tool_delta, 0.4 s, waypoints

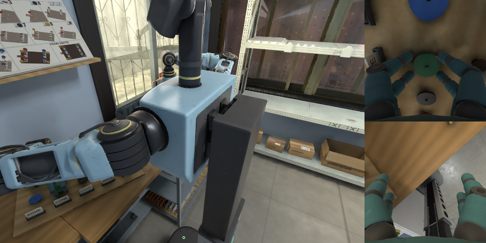R -68 405 893, 0 100 0, 97 0 25, 112, tips 19 -66 131, 19 66 131, -19 66 131, -19 -66 131. L -527 650 513, 0 100 0, -58 0 82, 39, tips 19 28 131, 19 -27 131, -19 -27 131, -19 28 131. Base. Camera 676, 0 52 86, 100 0 0

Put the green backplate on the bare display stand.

R500499500500500500500i500500500m500500500r500500500 L500500500500500500488t500495500i500507500m500507500r500496500 B499500500
